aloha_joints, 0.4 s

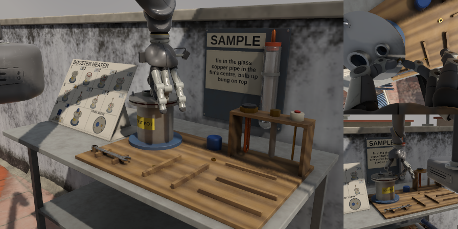R joints -45 49 -40 101 30 53 80, 605 155 178, 3 3 -100, -35 -93 -4, 14, tips 0 -22 158, 30 106 170, 0 16 161, -30 105 171. Torso joints 906. Base. Camera -30 -565 385, 67 70 -26, 72 -69 0
[-0.786, 0.848, -0.692, 1.760, 0.529, 0.921, 1.391, 0.09, 0.000, -0.022, 0.158, 0.030, 0.106, 0.170, 0.000, 0.016, 0.161, -0.030, 0.105, 0.171, 0.906, 0.000, 0.000, 0.000]

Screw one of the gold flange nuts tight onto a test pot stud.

[-0.628, 0.793, -0.475, 1.718, 0.278, 0.882, 0.713, 0.09, 0.000, -0.019, 0.158, 0.030, 0.121, 0.160, 0.000, 0.017, 0.161, -0.030, 0.120, 0.161, 0.906, 0.000, 0.000, 0.000]
